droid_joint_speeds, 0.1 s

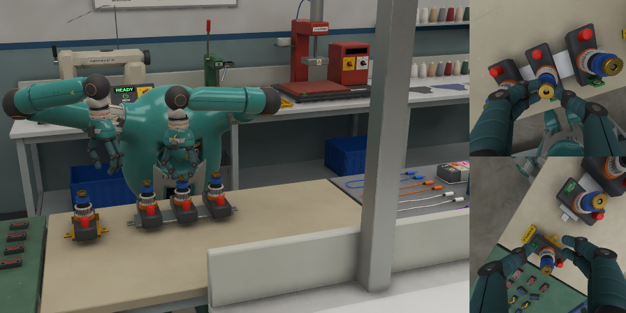R joints 132 92 -75 116 117 -101 17, 420 -272 180, 0 0 -100, 77 64 0, 44, tips 0 -31 145, 12 30 146, -12 30 147. L joints 132 35 -72 89 -74 97 -29, 452 -57 138, 0 0 -100, -41 -91 0, 18, tips 0 18 145, 12 -18 146, -12 -18 146. Torso joints 368. Base. Camera 1866 -319 688, -90 28 -33, 30 96 -1

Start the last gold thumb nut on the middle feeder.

[-0.03, 0.00, -0.02, 0.02, -0.01, 0.03, 0.00, 0.65, 0.000, 0.000, 0.000, 0.000, 0.000, 0.000, 0.000, 0.000, 0.000, -0.13, -0.03, 0.14, 0.01, -0.10, 0.09, -1.95, 0.97, 0.000, 0.000, 0.000, 0.000, 0.000, 0.000, 0.000, 0.000, 0.000, 0.011, 0.000, 0.000, 0.00]
